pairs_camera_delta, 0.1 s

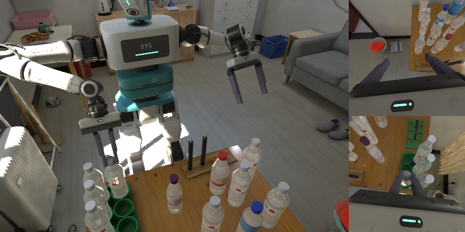R -223 160 750, 19 97 16, -94 23 -26, 29. L 321 -83 880, 30 95 11, -87 32 -37, 128. Base. Camera 1496, -2 -78 -62

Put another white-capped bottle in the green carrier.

R: position x=+0 y=+0 z=+0 rotation rx=-0.1 ry=+0.0 rz=+0.0 grip=+27 | L: position x=+0 y=+0 z=+0
